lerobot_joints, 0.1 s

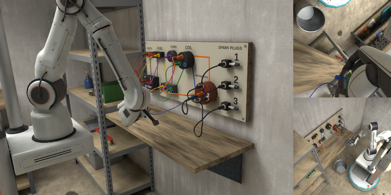R joints 37 19 138 40 80 67, 477 3 911, 80 56 -21, -56 59 -59, 0, tips 24 52 154, 27 78 156, 9 64 89, -14 60 80, -31 59 73. Torso joints 513. Base. Camera -118 -1049 1315, 49 83 -26, 85 -52 -7
{"j1.pos": 37.3, "j2.pos": 18.6, "j3.pos": 138.4, "j4.pos": 40.2, "j5.pos": 80.0, "j6.pos": 67.1, "grip.pos": 0, "thumb_x.pos": 24.4, "thumb_y.pos": 51.9, "thumb_z.pos": 154.3, "index_x.pos": 26.6, "index_y.pos": 77.6, "index_z.pos": 156.1, "middle_x.pos": 9.3, "middle_y.pos": 63.5, "middle_z.pos": 89.4, "ring_x.pos": -14.2, "ring_y.pos": 60.0, "ring_z.pos": 79.8, "little_x.pos": -31.1, "little_y.pos": 59.3, "little_z.pos": 72.7, "t1.pos": 512.7, "forward.pos": 0.0, "left.pos": 0.0, "turn_left.pos": 0.0}

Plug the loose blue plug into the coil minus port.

{"j1.pos": 35.2, "j2.pos": 12.0, "j3.pos": 136.6, "j4.pos": 37.2, "j5.pos": 82.8, "j6.pos": 64.8, "grip.pos": 0, "thumb_x.pos": 28.2, "thumb_y.pos": 76.7, "thumb_z.pos": 140.8, "index_x.pos": 31.1, "index_y.pos": 54.1, "index_z.pos": 141.0, "middle_x.pos": 9.3, "middle_y.pos": 63.1, "middle_z.pos": 89.6, "ring_x.pos": -14.3, "ring_y.pos": 60.4, "ring_z.pos": 79.4, "little_x.pos": -30.2, "little_y.pos": 58.8, "little_z.pos": 73.1, "t1.pos": 512.7, "forward.pos": 0.0, "left.pos": 0.1, "turn_left.pos": 0.0}
